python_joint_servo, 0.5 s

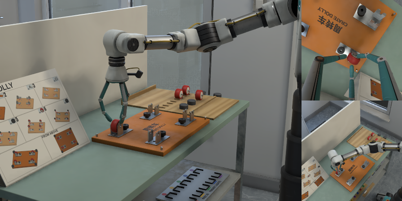R joints 67 2 -70 61 60 -94 -22, 673 37 80, 0 0 -100, 27 96 0, 39, tips 0 -25 199, 23 13 200, -23 13 200. Torso joints 469. Base. Camera 143 1662 636, 23 -93 -27, -97 -24 0
arm.servo_j([1.163, 0.041, -1.215, 1.056, 1.045, -1.639, -0.378])
arm.gripper.move(0.039)
arm.move_thumb(0.000, -0.025, 0.199)
arm.move_index(0.023, 0.013, 0.200)
arm.move_middle(-0.023, 0.013, 0.200)
torso.move(0.469)
base.move(0.000, 0.000, 0.000)

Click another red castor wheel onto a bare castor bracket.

arm.servo_j([1.138, 0.265, -1.177, 1.337, 1.091, -1.716, -0.348])
arm.gripper.move(0.046)
arm.move_thumb(0.000, -0.029, 0.200)
arm.move_index(0.025, 0.015, 0.200)
arm.move_middle(-0.026, 0.015, 0.200)
